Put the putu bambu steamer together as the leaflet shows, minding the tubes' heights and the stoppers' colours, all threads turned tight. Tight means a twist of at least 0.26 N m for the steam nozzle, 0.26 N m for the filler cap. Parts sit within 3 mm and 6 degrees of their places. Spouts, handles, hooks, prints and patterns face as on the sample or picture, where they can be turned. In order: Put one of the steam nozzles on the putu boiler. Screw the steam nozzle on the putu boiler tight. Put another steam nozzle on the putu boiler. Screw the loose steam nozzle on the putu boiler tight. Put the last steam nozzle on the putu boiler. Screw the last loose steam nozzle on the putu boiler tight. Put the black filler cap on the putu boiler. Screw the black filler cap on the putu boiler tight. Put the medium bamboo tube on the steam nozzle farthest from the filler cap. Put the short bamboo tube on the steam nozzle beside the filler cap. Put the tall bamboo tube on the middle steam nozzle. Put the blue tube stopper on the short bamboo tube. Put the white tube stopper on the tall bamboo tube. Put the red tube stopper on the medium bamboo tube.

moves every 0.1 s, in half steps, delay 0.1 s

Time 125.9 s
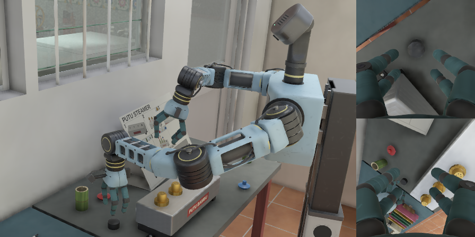C520 R494643601468595500594532508047t519469631i519531631m481531631r481469631e540605670 L457689556501600500453500588051t519534631i519466631m481466631r481534631e515626505

R484470549527434513500
R484470549527436513500
R484470549527436513500
R484470549529436514500
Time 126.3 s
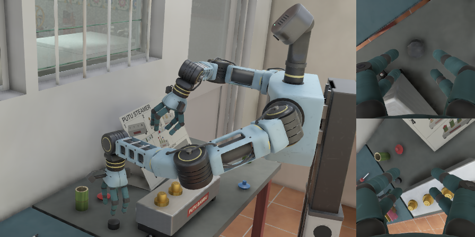C520 R491637610460592501579534550047t519469631i519531631m481531631r481469631e544600678 L457689556500600500453500588051t519534631i519466631m481466631r481534631e515626505

R482468549530438512500
R484468549532440513500
R482468549532440513500
R483468551532442513500e524498531
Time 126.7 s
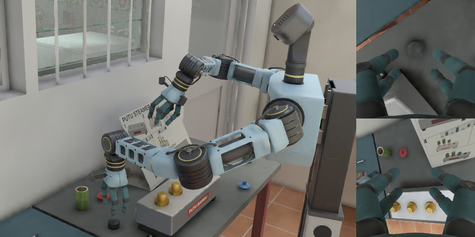C520 R488633616454589501558529576047t519469631i519531631m481531631r481469631e547598683 L457689556500600500453500588051t519534631i519466631m481466631r481534631e515626505

R481468551534442513500e525496532
R481466553534444513500
R480464554534444513500
R483466551532452511500
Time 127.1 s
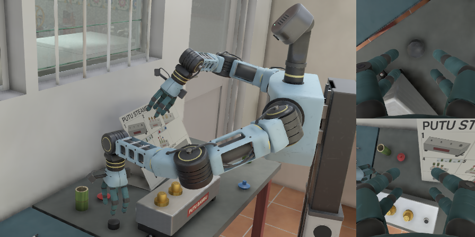C520 R484627625447585501524514596047t519469631i519531631m481531631r481469631e553596689 L457689556500600500453500588051t519534631i519466631m481466631r481534631e515626505

R486472542527460509500
R493482529519474506500
hold
R500494506
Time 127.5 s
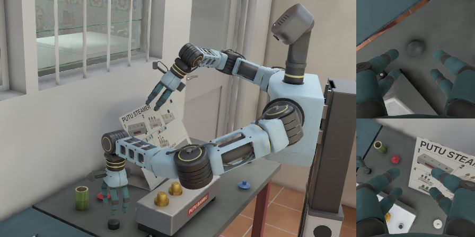C520 R481623632444583501504502600047t519469631i519531631m481531631r481469631e555595692 L457689556500600500453500588051t519534631i519466631m481466631r481534631e515626505

hold
hold
hold
L502500501500488500500
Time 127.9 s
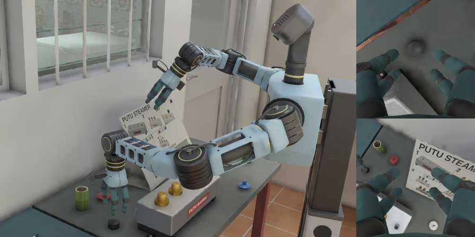C520 R481623633443582501502500600047t519469631i519531631m481531631r481469631e556595692 L457689556500600500453500588051t519534631i519466631m481466631r481534631e515626505

L502500501500476500500
L502500501500466500500
L503498499500466500500
L503498499500476500500
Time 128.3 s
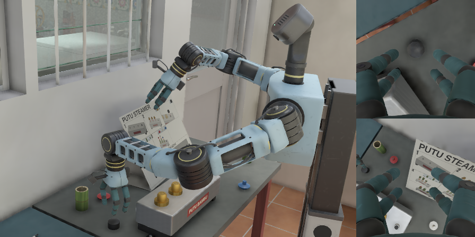C520 R481623633443582501502500600047t519469631i519531631m481531631r481469631e556595692 L457689556500600500442500582051t519534631i519466631m481466631r481534631e515627506

hold
hold
hold
hold
L502520501t500495500i500505500m500505500r500495500
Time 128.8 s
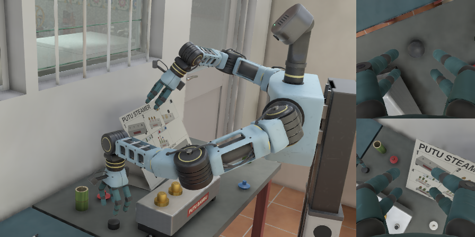C520 R481623633443582501502500600047t519469631i519531631m481531631r481469631e556595692 L457689556500600500436500577051t519534631i519466631m481466631r481534631e515627506

L502542501
L502566501499500502500i500505500r500495500
L500574500t500495500i500505500m500505500r500495500
L502566501i500505500m500505500r500495500
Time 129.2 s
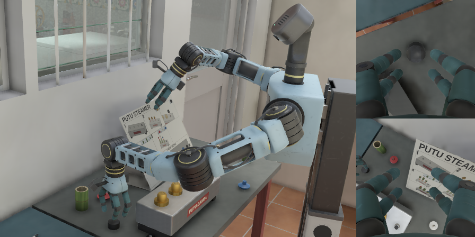C520 R481623633443582501502500600047t519469631i519531631m481531631r481469631e556595692 L457697556500600500436500577041t519529631i519472631m481471631r481529631e515630508

L502550501t500496500i500505500r500495500
L503532499t500496500i500505500m500504500r500495500
L503520499t500496500i500505500m500504500r500495500
L503512499t500496500i500505500m500504500r500495500
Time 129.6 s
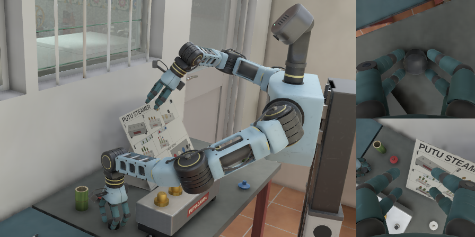C520 R481623633443582501502500600047t519469631i519531631m481531631r481469631e556595692 L457704556500600500436500577031t519524631i519477631m481475631r481524631e516632509

Lt500496500i500505500m500504500r500495500
Lt500496500i500505500m500504500r500495500
Lt500496500i500502500m500504500r500498500
Lt500496500i500499500m500504500r500500499
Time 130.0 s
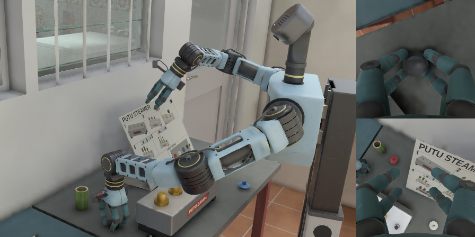C520 R481623633443582501502500600047t519469631i519531631m481531631r481469631e556595692 L457705556500600500436500577023t519520631i519481631m481479631r481519631e516632510

Lt500499500i500504499m500503500r500495499
L502498501t500494498i500513496m500510497r500487496
Lt500489496i500522492m500518493r500479492
Lt500487495i500523491m500520492r500478491
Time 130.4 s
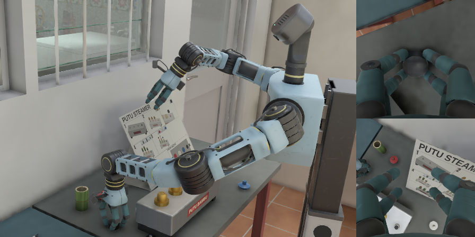C520 R481623633443582501502500600047t519469631i519531631m481531631r481469631e556595692 L457705556500600500436500577020t519518631i519482631m481481631r481518631e516632510

L502496501t499492497i500515494m500512495r500485494
L502482501
L503456499i500515494
L503420499
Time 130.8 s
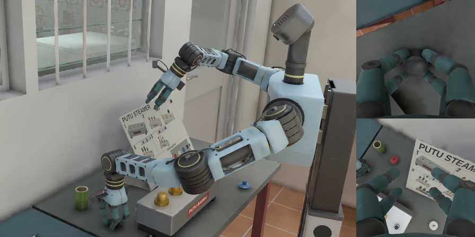C520 R481623633443582501502500600047t519469631i519531631m481531631r481469631e556595692 L456703556499600500436500577018t519517630i519482631m481482630r481517631e516632509

L503384499
L508360503t500492497i500517493m500514495r500483494
L519346513t500490496i500520491m500516493r500481492
L534358524499492497500t500489495i500522490m500518492r500479491
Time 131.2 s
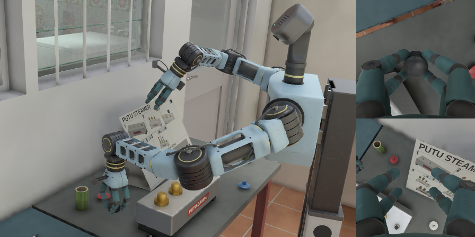C520 R481623632443582501502500600047t519469631i519531631m481531631r481469631e556595692 L457686556499600500436499577018t519517630i519482631m481482630r481517631e515627505

L551382536499478497500i500521491
L563414546499464497500t499489496m500517493r500480491
L569442552500456500500
L573464553500454500500
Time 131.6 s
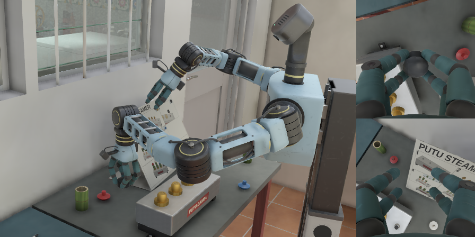C520 R481623633443582501502500600047t519469631i519531631m481531631r481469631e556595692 L466667563499600500425499566017t519516630i519483631m481483630r481517631e514621503

L573478553501454498500
L573486553501452498500
L569488552501452498500
L569486552501452498500
